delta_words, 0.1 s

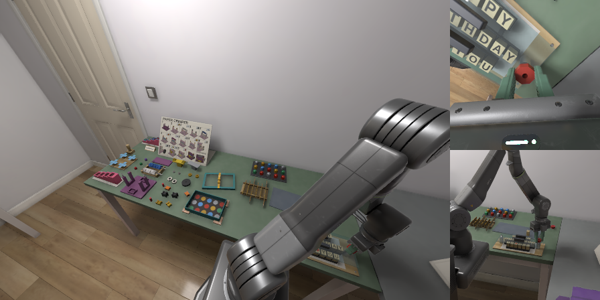R 513 682 243, 0 100 0, 91 0 40, 29. Base. Camera 751, 0 60 80, 100 0 0

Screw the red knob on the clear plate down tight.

R left 1 up 1 away 1 cw 26 close 29 B500500500
